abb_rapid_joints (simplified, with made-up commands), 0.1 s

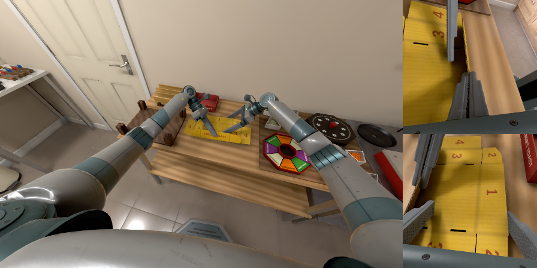R joints 55 25 -54 71 -89 73 -50, 705 -56 30, -2 67 -74, 98 -12 -13, 128. L joints 51 14 -41 66 -91 100 -49, 613 11 43, -41 -63 -66, -89 14 43, 1. Torso joints 756. Base. Camera 133 11 625, 62 10 -78, 15 -99 0
T_ROB_R: MoveAbsJ [55.5,25.0,-54.4,71.0,-89.4,73.1,-49.7], v10, fine, tool0;
T_ROB_R: g_MoveTo 128.0;
T_ROB_L: MoveAbsJ [50.9,14.0,-41.0,66.5,-91.0,100.0,-49.1], v10, fine, tool0;
T_ROB_L: g_MoveTo 1.1;
Set_torso [755.6];
Set_base [0.0,0.0,0.0];

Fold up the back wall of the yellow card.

T_ROB_R: MoveAbsJ [52.7,27.7,-55.0,78.7,-94.8,67.0,-49.6], v400, fine, tool0;
T_ROB_R: g_MoveTo 127.6;
T_ROB_L: MoveAbsJ [49.9,15.4,-43.1,73.5,-95.9,96.9,-46.3], v300, fine, tool0;
T_ROB_L: g_MoveTo 0.0;
Set_base [0.1,0.2,0.0];
